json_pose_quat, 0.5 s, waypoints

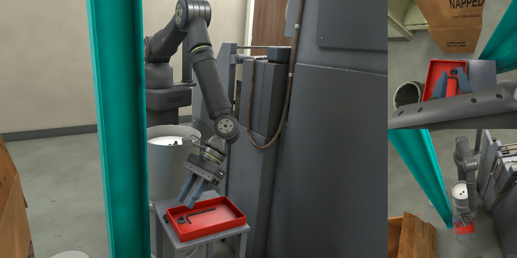R 341 630 60, 66 2 -75, 3 -100 0, 26. Camera 752 1144 481, -61 -73 -32, -77 64 2
{"arm": {"position": [0.341, 0.630, 0.060], "rotation": [0.005, -0.936, -0.013, -0.351], "gripper": 0.026}}

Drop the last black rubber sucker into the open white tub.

{"arm": {"position": [0.354, 0.630, 0.029], "rotation": [0.008, -0.936, -0.014, -0.352]}}
